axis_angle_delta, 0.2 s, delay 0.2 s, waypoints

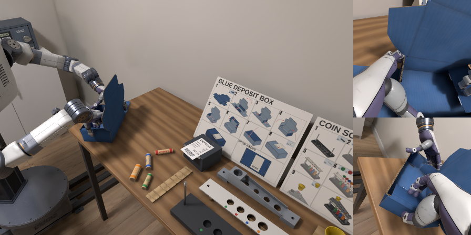R 552 -88 838, 0 9 -100, 6 99 9, 41, tips 16 19 124, 23 74 125, 6 75 125, -10 41 61, -21 40 56. L 572 81 831, 5 -78 -62, -99 -14 10, 96, tips 15 36 106, 21 -129 107, 4 -130 109, -12 -130 105, -31 -124 84. Base. Camera 962 -979 1553, -3 81 -58, 100 4 0

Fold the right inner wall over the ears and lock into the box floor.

right position: 0.2 -0.2 -0.7; rotation: -1.00 0.08 -0.01 8.7; gripper: 3.1; thumb: -0.1 0.6 -0.1; index: 0.0 -0.3 0.0; middle: 0.0 -0.4 -0.1; ring: 0.0 -0.1 0.1; little: 0.0 0.0 0.1
left position: 0.3 -0.1 -0.9; rotation: 0.43 -0.79 0.44 0.8; thumb: -0.9 -1.1 0.7; index: 0.0 0.0 0.1; middle: 0.0 0.0 -0.1; ring: 0.0 0.1 0.1; little: 0.0 0.1 0.1
base: 0.0 0.0 -0.1
